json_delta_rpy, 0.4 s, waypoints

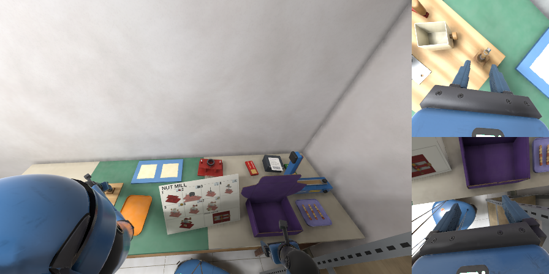R 318 -216 1039, 41 0 -91, 38 -91 17, 94. L 304 751 941, 31 39 -87, 78 -62 0, 45. Base. Camera 110 25 1764, 70 23 -67, 31 -95 0

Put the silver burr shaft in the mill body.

{"right": {"position": {"x": -0.2, "y": 0.3, "z": 0.2}}, "left": {"position": {"x": 19.4, "y": 19.6, "z": -21.7}, "rotation": {"roll": 0.1, "pitch": -0.4, "yaw": -1.0}}, "base": {"forward": 0.0, "left": -0.1, "turn_left": 0.0}}
